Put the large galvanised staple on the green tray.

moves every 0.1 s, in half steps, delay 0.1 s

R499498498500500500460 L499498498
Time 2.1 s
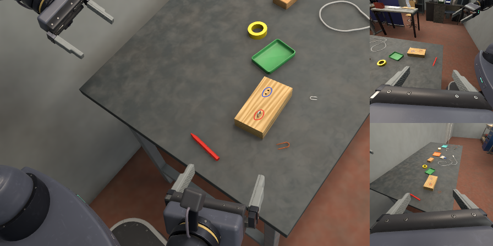C558 R490638305528548583596492473110e418567220 L417644401574548453445502416110e341576370

R499504504500500500460
R502512516500500500460
R508524535500504500500
R513536554501506502500
R514544563501508502460
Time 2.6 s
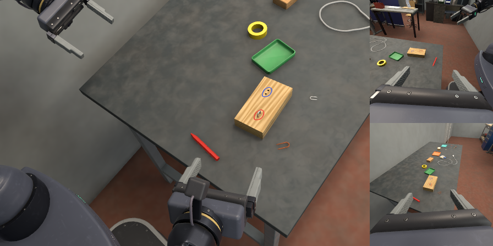C558 R491642310529549583595492471090e424567222 L418644401574548453445502416110e341576370

R514548565501512502460
R513546561499512502468
R513546561499512502500
R515544560501512504500
R518548563501512502500e559510589
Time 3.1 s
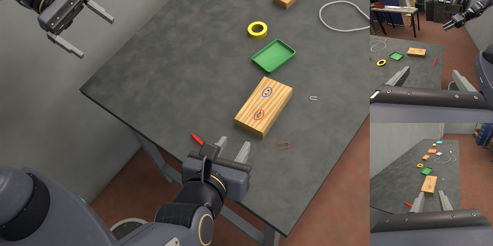C558 R495655328535550579592495462036e445567235 L418644401574548453445502416110e341576370

R520554571499514502500e551514614
R520558577499516502500e534518634
R522560577499516504500e515524648
R521562575501514504500e489530659
R523564574501516504500e462542671
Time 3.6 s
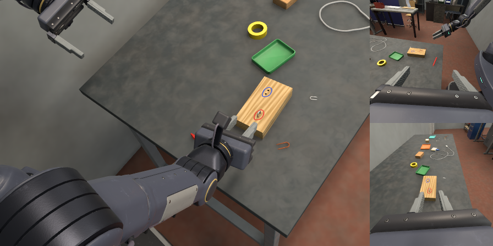C558 R501671348543552573587498451036e456572266 L418644401574548453445502416110e341576370

R524562568501516502500e441554665
R522556562501512502500e435564645
R519554553501510502500e445568620
R517546539e466560585
R514538527e483550557
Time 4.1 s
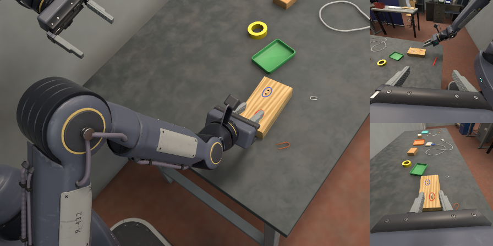C558 R506687365549554568581500442036e443586305 L417644401574548453445502416110e341576370

R511526516e495536533
R508516506e499520517
hold
hold
hold
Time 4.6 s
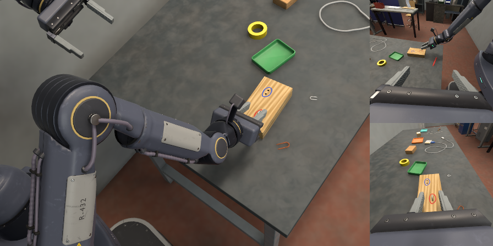C558 R508693368550554568581500441036e441594314 L417644401574548453445502416110e341576370

hold
hold
R499498496
hold
R501496496
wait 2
R503506503
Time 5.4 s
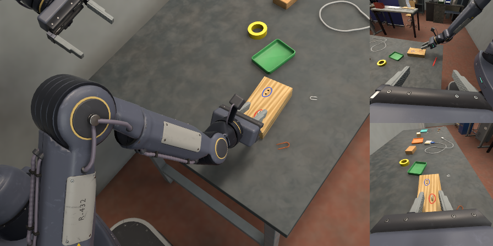C558 R508692368550554568581500441036e441594314 L417644401574548453445502416110e341576370

R507514509500502500500
R510522512
R512526513e503532524
R510524512e499532525
R506520507e497528520
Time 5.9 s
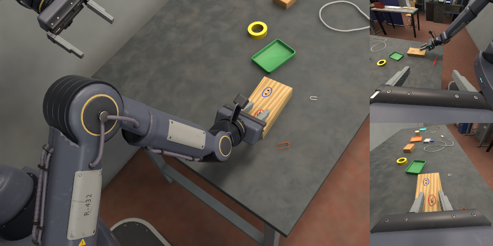C558 R511698371550554568580500441036e442599317 L417644401574548453445502416110e341576370

R502516501e496522516
R502510499e497516511
Re498508507
hold
R499498498
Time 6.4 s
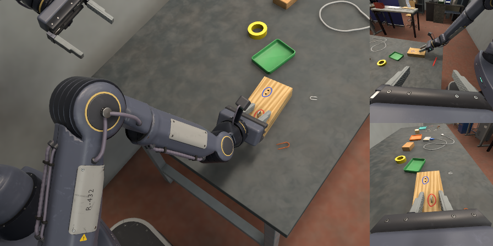C558 R512701372550554568580500441036e441603321 L417644401574548453445502416110e341576370

hold
R499498498500500500463
hold
hold
hold
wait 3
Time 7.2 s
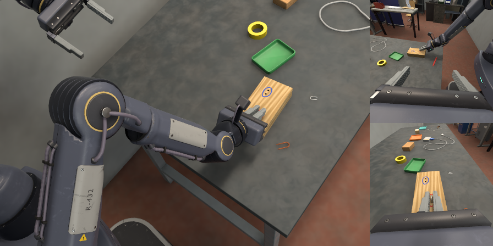C558 R511701372550554568580500441003e441603321 L417644401574548453445502416110e341576370

hold
hold
R499492498
R499484498
R501472498
R502464499
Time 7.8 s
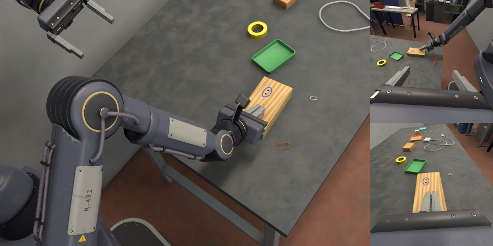C558 R511699372550554568580500441003e441602320 L417644401574548453445502416110e341576370

R505458511e490476486
R510456528499502498500e475490499
R519468551497508497500e460516522
R522484571495512495500e453542540
R527494582494514493500e459562547
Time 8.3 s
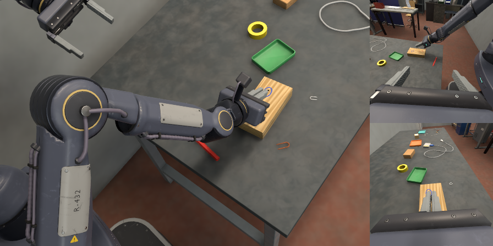C558 R514689381553554565578498438003e436599319 L417644401574548453445502416110e341576370

R530498589493516491500e475570543
R530500591493516491500e501568533 L499498496
R531500593493516490500e533562522 L499498496
R529502587493514491500e561558510
R534498588495516489500e580572504
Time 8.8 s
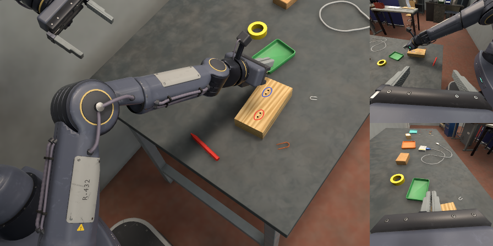C558 R522689405565554553569487428003e433614328 L417644401574548453445502416110e341576370

R527506567494514493500e570582505
R520512546496510495500
R513520540497506497500
R512526534499504496500
R509530518499504498500
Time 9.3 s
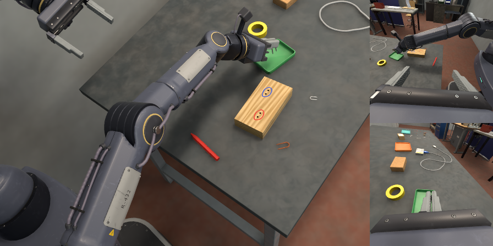C558 R528693422573553543560480423003e449636330 L417644401574548453445502416110e341576369

R503522503
hold
hold
R499496496
hold
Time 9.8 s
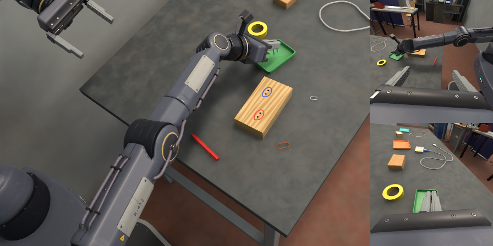C558 R529697424574552542559480422003e452652329 L417644401574548453445502416110e341576369

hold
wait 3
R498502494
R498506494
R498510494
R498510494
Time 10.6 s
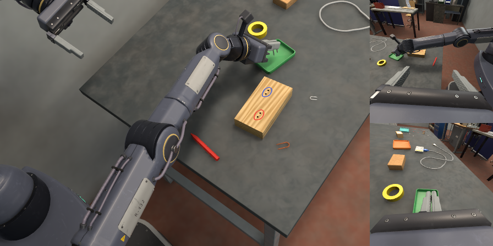C558 R529697424574552542559480422003e453653328 L417644401574548453445502416110e341576370

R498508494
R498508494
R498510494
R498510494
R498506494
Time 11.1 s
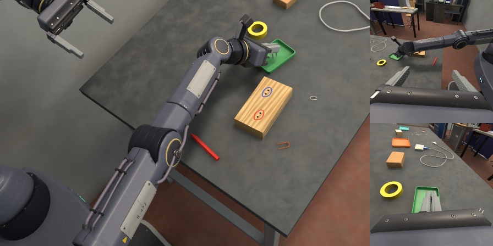C558 R528701423574552543559480422003e453657328 L417644401574548453445502416110e341576370

hold
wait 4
R498498494
R498500494 L499502498
R498502494 L499504498
R499506496e500504500 L499506496e501510502
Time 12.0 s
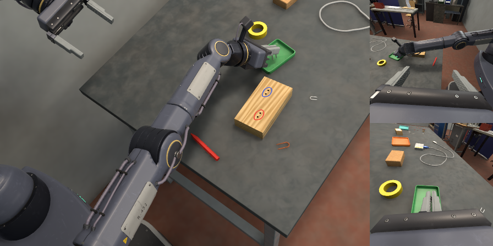C558 R528702423574552542559480422003e453658328 L417645401574548453445502416110e341576370

R499506496e500506500 L501506496e500512500
R498506494e500508500 L501506496e502512501
R498502494e500508500 L501504498e503508503
R498504494e500508500 L499504498e501508504
R499504496e500508500 L499504498e501508502
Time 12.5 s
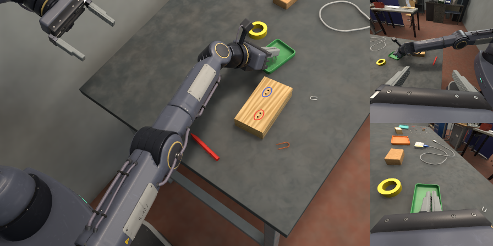C558 R528704423574552542559480422003e453659328 L417647401574548453445502416110e341578370

L499502496
hold
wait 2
R498500494500500500540
R498500494500500500540
R498500494500500500540
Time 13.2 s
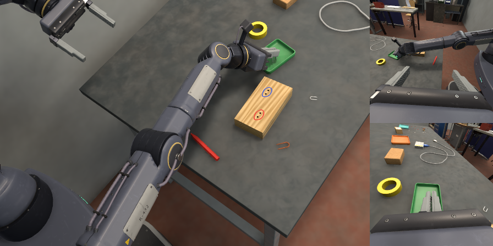C558 R528705423574552543559480422003e453661328 L417648401574548453445502416110e341579369

R498500494500500500540
R498498494502500499540
R499494496502500499529
R499494496
R498498494500500500500
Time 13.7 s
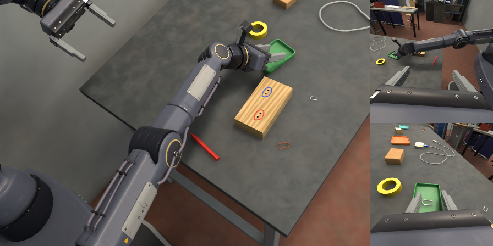C558 R528705423574552543559480422053e453659328 L417648401574548453445502416110e341579369

R498492494
R499476496
R496460493502500501500
R488448489507500504500
R481438485512500507500
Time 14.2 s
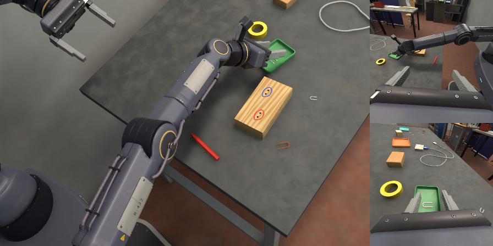C558 R528699423574552543559481422053e452651329 L417648401574548453445502416110e341579369

R471438479513502509500
R461434472515502510500
R460444470515502510500
R464452469513502509500
R473470477507500504500
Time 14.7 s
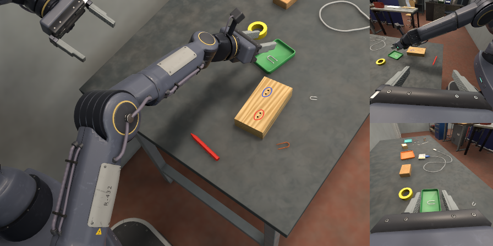C558 R519683417570551550559497420053e441622328 L417648401574548453445502416110e341579370

R483480484503500503500
R491488490
hold
hold
hold
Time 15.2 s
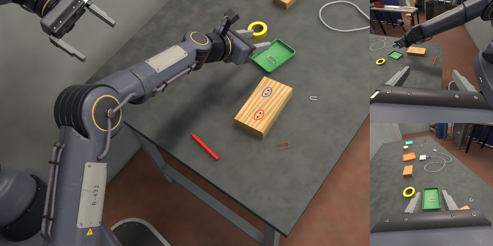C558 R516680415569551551559500419053e436614326 L417648401574548453445502416110e341579370

hold
hold
hold
hold
R499498496
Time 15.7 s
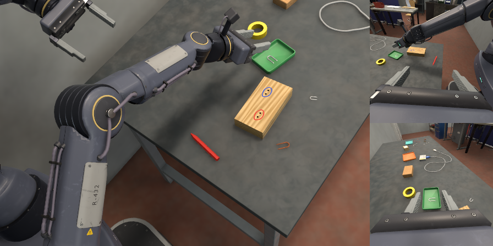C558 R516680415569552551559500419053e436614326 L417648401574548453445502416110e341579370

hold
hold
hold
hold
hold
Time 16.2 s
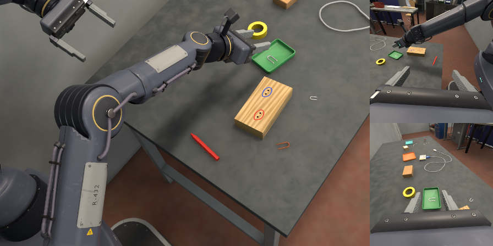C558 R516680415569552551559500419053e436614326 L417648401574548453445502416110e341579370

done
